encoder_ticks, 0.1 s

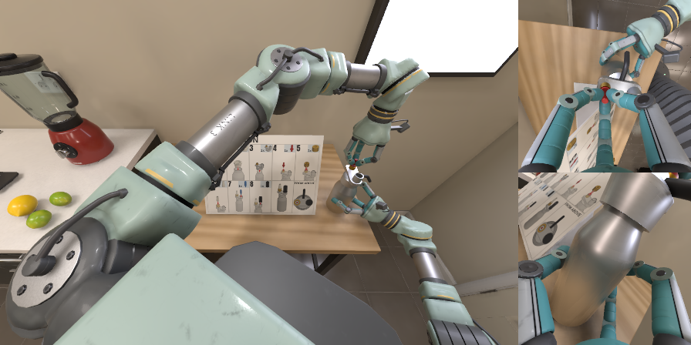R joints 37 16 -32 57 -77 74 154, 594 -12 897, 20 98 1, 98 -20 -1, 66, tips 0 -60 146, 19 25 142, -20 25 143. L joints 106 1 -111 56 -96 100 -93, 599 2 1044, 0 0 -100, -37 -93 0, 5, tips 0 11 146, 9 -4 146, -8 -4 146. Torso joints 390. Base. Head 33 47. Camera 93 42 1424, 57 37 -73, 54 -84 0
2469,2232,1686,2699,1175,2887,3800,66,0,-60,146,19,25,142,-20,25,143,3255,2063,785,2681,959,3182,995,5,0,11,146,9,-4,146,-8,-4,146,390,0,0,2048,2420,2583

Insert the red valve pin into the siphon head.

2469,2231,1685,2695,1173,2886,3797,51,0,-46,147,19,18,142,-22,16,142,3256,2062,784,2677,959,3185,991,0,0,12,146,9,-5,146,-8,-5,146,389,0,0,2048,2420,2583
